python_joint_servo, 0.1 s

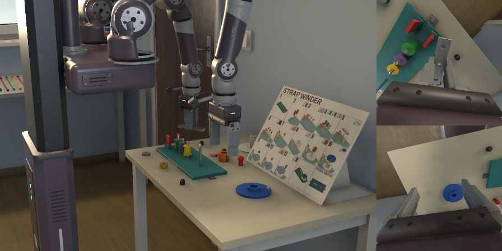R joints 17 39 33 119 0 -11 -16, 295 -258 171, 0 0 -100, 0 100 0, 94. L joints 8 54 45 69 -2 12 -63, 430 243 82, 0 1 -100, 84 54 1, 23. Torso joints 838. Base. Camera -362 -1446 629, 40 87 -28, 91 -42 0
right.servo_j([0.288, 0.686, 0.573, 2.080, -0.007, -0.196, -0.281])
right.gripper.move(0.094)
left.servo_j([0.141, 0.941, 0.786, 1.199, -0.038, 0.213, -1.099])
left.gripper.move(0.023)
torso.move(0.838)
base.move(0.000, 0.000, 0.000)

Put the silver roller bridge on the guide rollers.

right.servo_j([0.289, 0.686, 0.573, 2.081, -0.011, -0.197, -0.278])
left.servo_j([0.065, 0.820, 0.851, 1.331, -0.041, 0.148, -1.291])
left.gripper.move(0.013)
